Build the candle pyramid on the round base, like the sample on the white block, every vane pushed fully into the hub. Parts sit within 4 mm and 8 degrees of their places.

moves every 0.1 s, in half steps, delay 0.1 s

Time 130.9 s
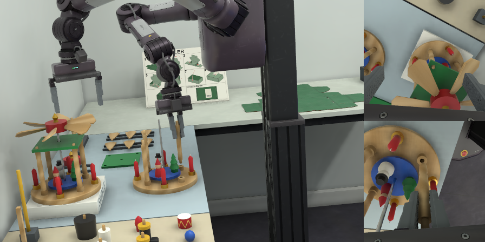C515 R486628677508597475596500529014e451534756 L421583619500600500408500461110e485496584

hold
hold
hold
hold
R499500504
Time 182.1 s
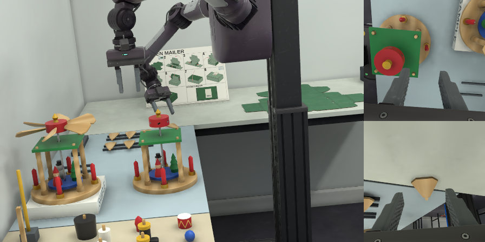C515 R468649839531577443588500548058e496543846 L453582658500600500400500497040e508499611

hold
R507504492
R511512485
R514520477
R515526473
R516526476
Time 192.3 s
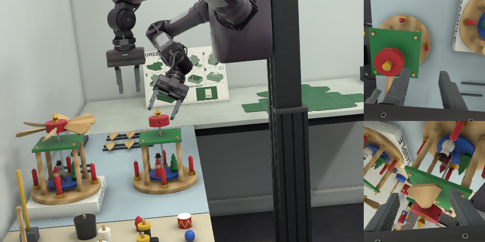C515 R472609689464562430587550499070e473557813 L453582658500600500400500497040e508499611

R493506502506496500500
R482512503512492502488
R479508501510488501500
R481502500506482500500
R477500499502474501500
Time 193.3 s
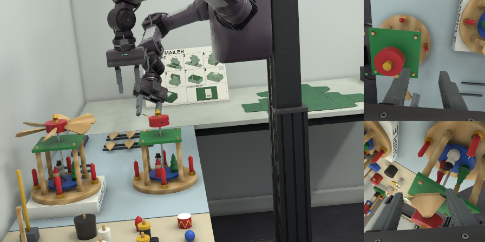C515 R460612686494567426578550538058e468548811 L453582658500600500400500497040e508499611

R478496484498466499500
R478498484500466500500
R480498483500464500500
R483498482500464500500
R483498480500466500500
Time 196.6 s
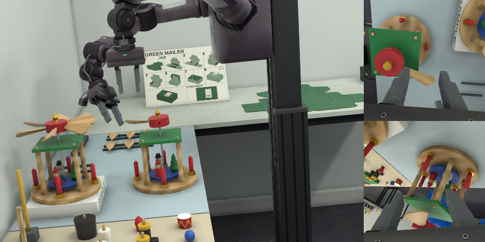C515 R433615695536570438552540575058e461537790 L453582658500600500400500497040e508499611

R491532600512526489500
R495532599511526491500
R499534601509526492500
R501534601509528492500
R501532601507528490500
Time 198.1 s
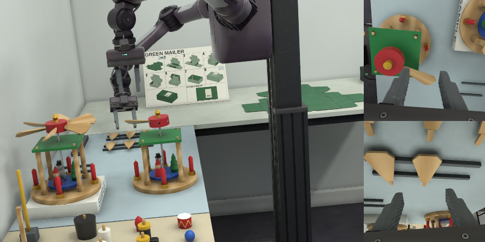C515 R432644778507576435599504515058e488544840 L453582658500600500400500497040e508499611

R504520539502516492500
R503520505
R502514488
hold
hold
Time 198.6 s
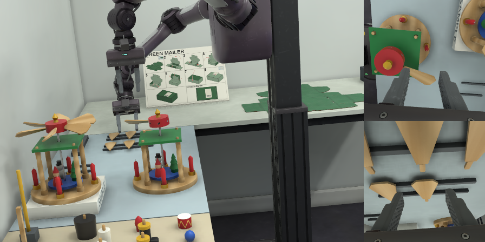C515 R432648782505576436600500508058e489547840 L453582658500600500400500497040e508499611

hold
hold
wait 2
R501498498
hold
hold
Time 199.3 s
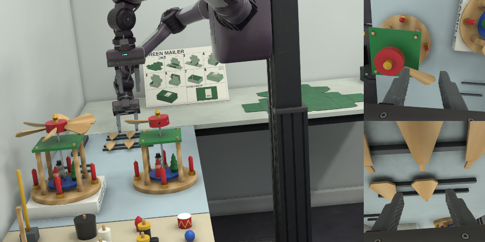C515 R432648782505576436600500508058e489547840 L453582658500600500400500497040e508499611

R503498499
hold
R503500499
R502506492
R505514485500502500500
R505522478
R506526475
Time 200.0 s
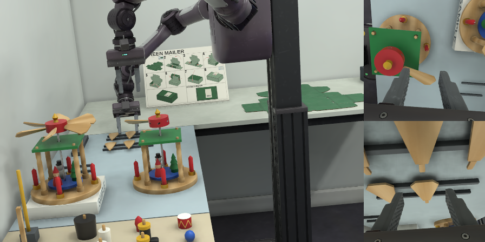C515 R432651779505576436600500508058e488549839 L453582658500600500400500497040e508499611

R505526477
R504522480
R502516486
R504512489
hold
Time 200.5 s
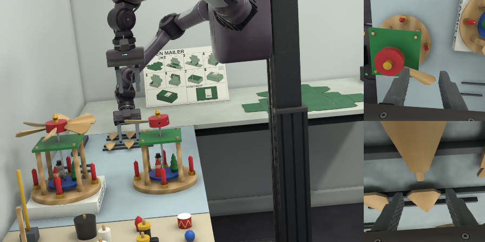C515 R433657774505576436600500508058e486553836 L453582658500600500400500497040e508499611

hold
R502498501500500500478
hold
hold
hold
hold
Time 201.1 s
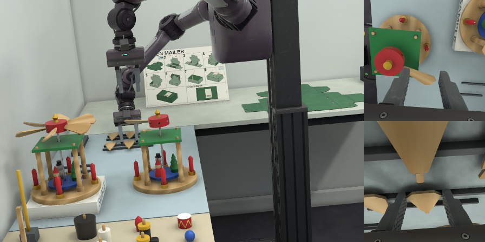C515 R433657774505576436600500507047e486553836 L453582658500600500400500497040e508499611

hold
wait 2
R501484498501500503500
R504466495501500504500e505478512
R512442481497498510500
R525428462496498513500
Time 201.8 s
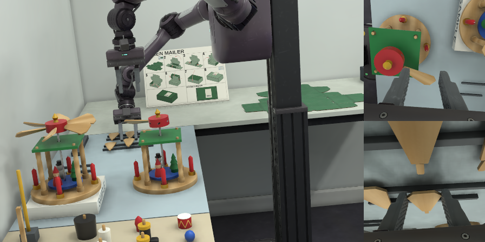C515 R433652773503577436600502508047e489548839 L453582658500600500400500497040e508499611

R535426444498500514500
R543432432496498513500
R545440424496498513500
R547444420498500514500
R548446421498500514500
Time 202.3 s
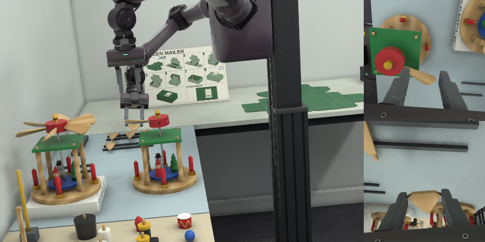C515 R443634755493574434598516508047e497544847 L453582658500600500400500497040e508499611

R550448422497498516500e499494502
R548450421498498518500e489496494
R549450419498500520500
R549452419498500518500
R550454417498500518500
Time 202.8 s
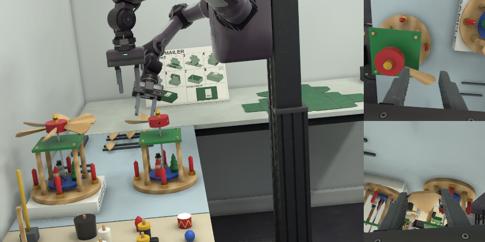C515 R457620733481571432594533508047e495544845 L453582658500600500400500497040e508499611

R546456414499500516500
R544460415499502516500e447520449
R536470415499502516500e440522437
R524478418500500515500
R513490439499500508500
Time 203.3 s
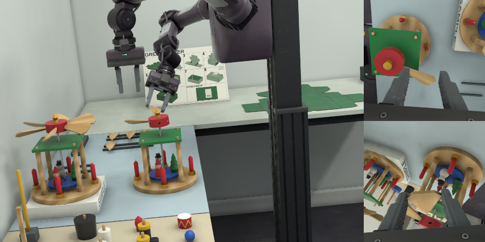C515 R468609709470567432588547508047e480551830 L453582658500600500400500497040e508499611

R508496463
R505498485499500502500
R503498499
hold
hold
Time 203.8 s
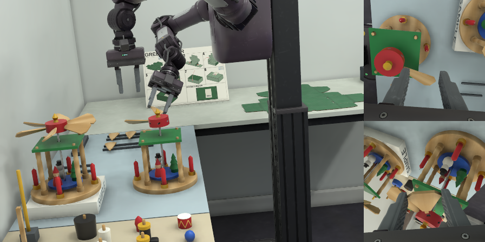C515 R469608701468566432586550507047e477553825 L453582658500600500400500497040e508499611

hold
hold
R501500503
R501500504
hold
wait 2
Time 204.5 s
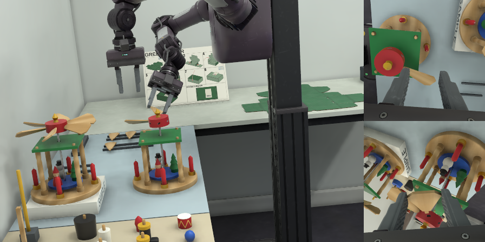C515 R469609701468566432586550507047e478553825 L453582658500600500400500497040e508499611

R505500491499500496500
R509502480501502492500
R508502475501502492500
R507502479498500493500
R506500483
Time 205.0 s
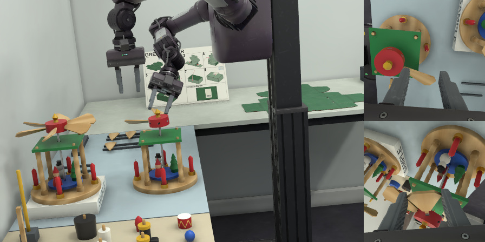C515 R470609696471568432589544507047e475555820 L453582657500600500400500497040e508499611

R504498489
R503498490
R503498490
R503498490
R502498492
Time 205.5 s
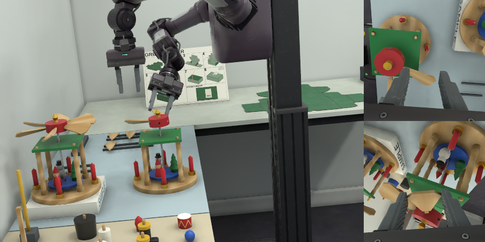C515 R470609693472567432589544507047e473556816 L453582658500600500400500497040e508499611

R503500497
hold
R502498501
hold
hold
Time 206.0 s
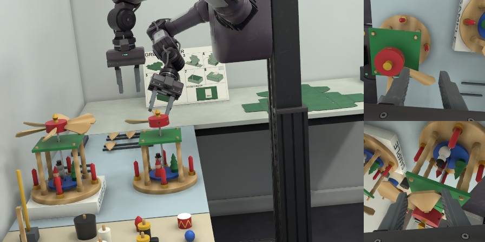C515 R470609692472567432590544507047e473556815 L453582658500600500400500497040e508499611

R503498497
R502500492
R502500492
R504498495e494494492
hold
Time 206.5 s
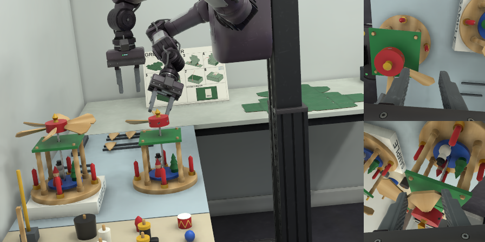C515 R470609690472567432590544506047e472556813 L453582658500600500400500497040e508499611

R502500501500500500524
R502500501
hold
hold
hold
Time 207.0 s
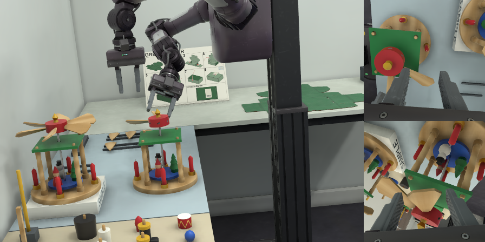C515 R470609690472567432590544506071e472556813 L453582658500600500400500497040e508499611

hold
hold
R499502502501502504500
R497506501502500507500
R496508501501498509500
R492506499501496509488
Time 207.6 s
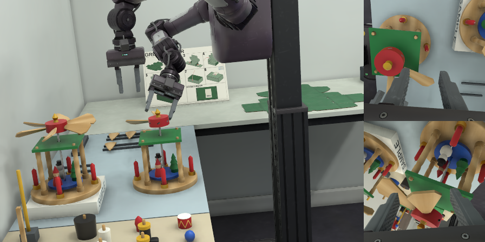C515 R470610690470567432588547507071e472556812 L453582658500600500400500497040e508499611

R488504498501488504500
R484500497499482502500
R480498498499476502500
R477498495500468500500
R475500492500466500500
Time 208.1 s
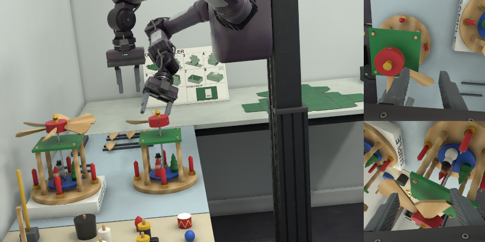C515 R465611688479566428584550522071e471553814 L453582658500600500400500497040e508499611

R476498490500468500500
R476498488500468500500
R476498488500468500500
R479498487500468500500e481474469
R482498486500466500500e479476460
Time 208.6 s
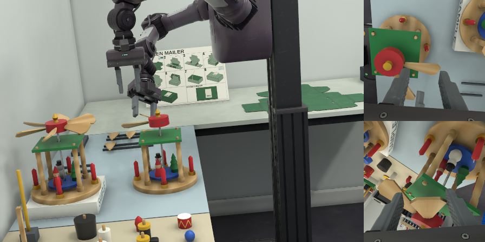C515 R457611685502566425573550547059e467547808 L453582658500600500400500497040e508499611

R482498484500466500500e481480454
R483498482500468500500
R483498480500468500500
R485498481500468500500
R487498481500472500500
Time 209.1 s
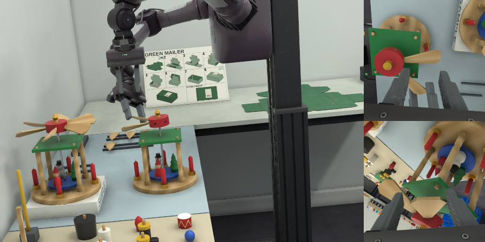C515 R452611679526567430554550568059e462542794 L453582658500600500400500497040e508499611

R491498482500474500500
R494498486500478500500
R495498490500484500500
R498496493498488499500
R499498496499492502500
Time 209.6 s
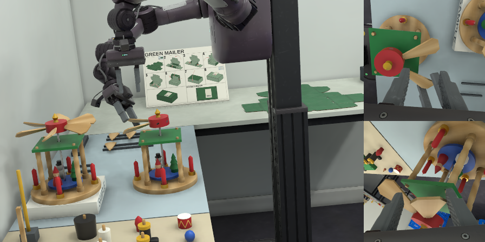C515 R449611674541566437539550578059e461538780 L453582657500600500400500497040e508499611

hold
R503498503500500500500
R503498503
hold
R501498503
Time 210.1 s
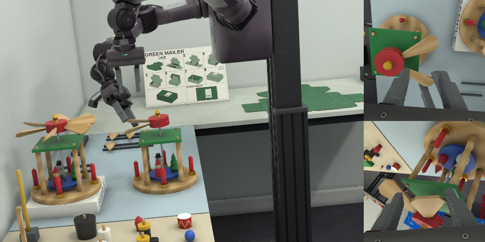C515 R449611674542566438537550578059e461538779 L453582658500600500400500497040e508499611

R493498510
R482498517
R469500526501502498500
R459500535503506497500
R449504553506514496500
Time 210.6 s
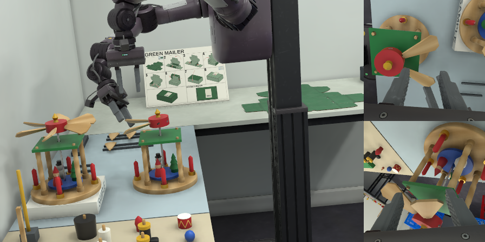C515 R443612678542566438538549578059e461537780 L453582658500600500400500497040e508499611

R445512573507522492500
R455520588508524488500
R467524597508524488500
R476528600508524488500
R481530599508524488500
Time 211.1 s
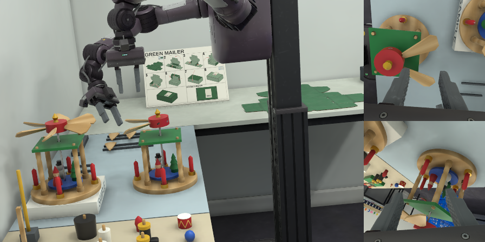C515 R430617700535567435558539571059e462539796 L453582658500600500400500497040e508499611

R483532598508524488500
R483532598510524489500
R481532599510526489500
R481532599510528489500
R480532601510528489500e516504541
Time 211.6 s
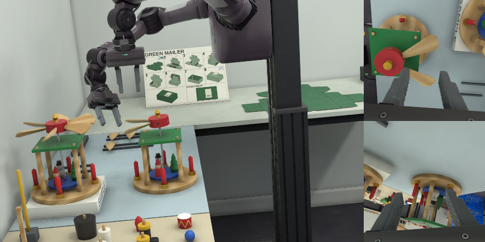C515 R425626727526570433578525557059e468543813 L453582658500600500400500497040e509499611

R481532599510528489500
R481534599510526489500
R483534599510526489500
R481532597507526490500
R481532597507526492500
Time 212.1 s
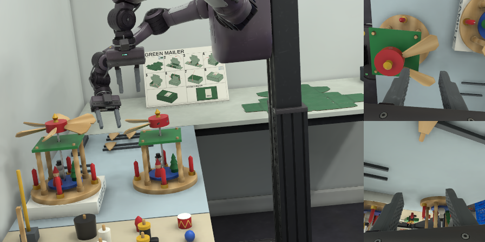C515 R418636755517573434593511536059e473545822 L453582658500600500400500497040e508499611

R481534599507526492500
R482532595507526492500
R487530580507524492500
R489524560504520493500
R496520524504512495500
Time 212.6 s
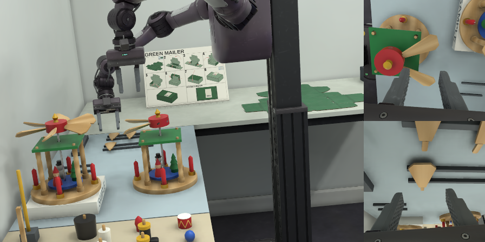C515 R413645780507576436599501513059e476549825 L453582658500600500400500497040e508499611

R502518494
R504510489
hold
hold
hold
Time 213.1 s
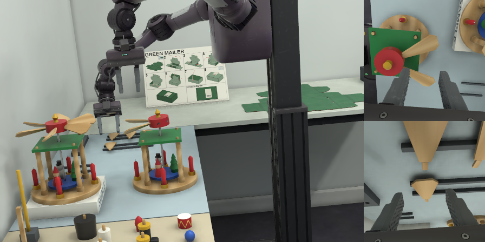C515 R413648781506577436600500510059e475551823 L453582658500600500400500497040e508499611

hold
R503498499
hold
R505498497
hold
hold
